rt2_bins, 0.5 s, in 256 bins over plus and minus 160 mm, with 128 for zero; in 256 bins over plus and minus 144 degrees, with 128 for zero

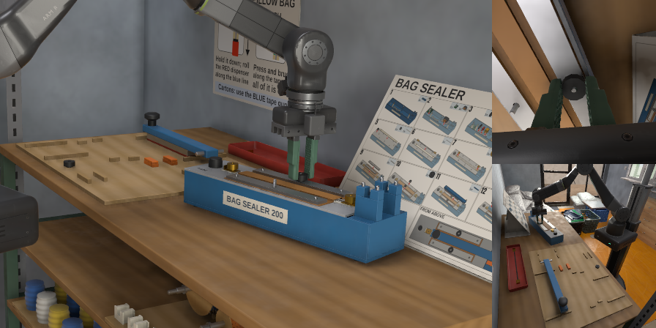R 549 -399 97, 0 0 -100, 94 -35 0, 23. Base. Camera -607 -1275 461, 73 64 -24, 67 -75 4

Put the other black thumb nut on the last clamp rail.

0 128 130 137 128 128 129 174 128 128 128
